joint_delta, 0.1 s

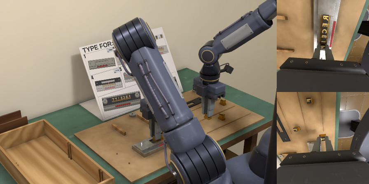R joints -35 19 -20 120 -17 50 117, 360 -143 97, 0 0 -100, -100 0 0, 15. L joints -15 37 13 107 -34 51 -39, 411 52 55, 0 0 -100, -100 0 0, 15. Torso joints 500. Base. Camera -537 820 803, 73 -53 -43, -60 -80 -2

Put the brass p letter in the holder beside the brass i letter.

R500500500500500500500493 L497506499498498497504493 B500500500
